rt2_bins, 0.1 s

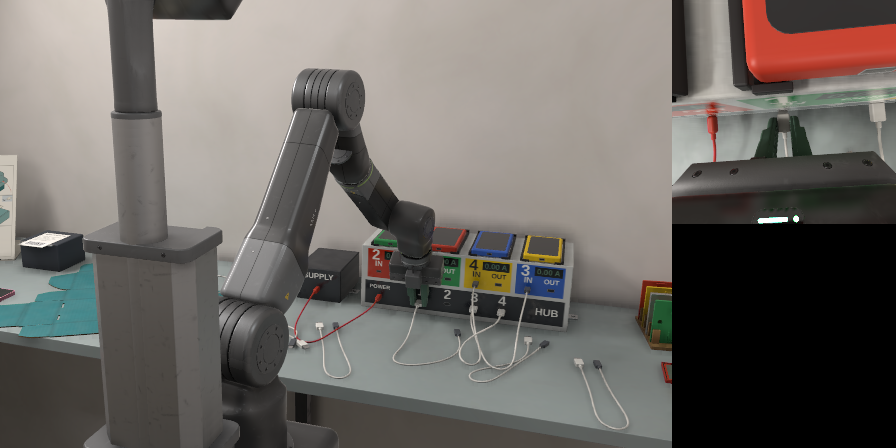R 662 -156 43, 42 0 -91, 0 -100 0, 15. Base. Camera -848 -440 641, 92 29 -27, 31 -95 1

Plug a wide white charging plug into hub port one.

0 132 128 128 128 128 128 255 128 128 128
